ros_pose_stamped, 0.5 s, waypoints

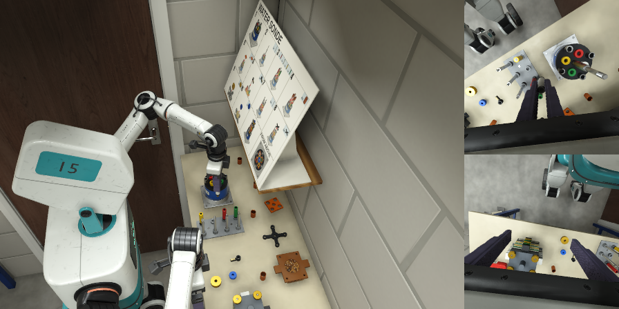R 295 -195 262, 0 0 -100, 0 100 0, 128. L 452 217 177, -1 -1 -100, 40 91 -1, 14. Base. Camera 280 -642 1254, 18 67 -72, 97 -25 1
right_pose: {position: {x: 0.2949, y: -0.1947, z: 0.2620}, orientation: {x: 0.000, y: 1.000, z: 0.001, w: 0.000}}
right_gripper: {position: 0.1280}
left_pose: {position: {x: 0.4525, y: 0.2174, z: 0.1767}, orientation: {x: -0.207, y: -0.978, z: 0.003, w: 0.002}}
left_gripper: {position: 0.0143}
base: {forward: 0.0000, left: 0.0000, turn_left: 0.000}

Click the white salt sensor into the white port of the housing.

right_pose: {position: {x: 0.2950, y: -0.1948, z: 0.2620}, orientation: {x: 0.000, y: 1.000, z: 0.000, w: 0.000}}
left_pose: {position: {x: 0.4974, y: 0.3018, z: 0.2115}, orientation: {x: 0.112, y: -0.994, z: -0.001, w: -0.002}}
left_gripper: {position: 0.0000}
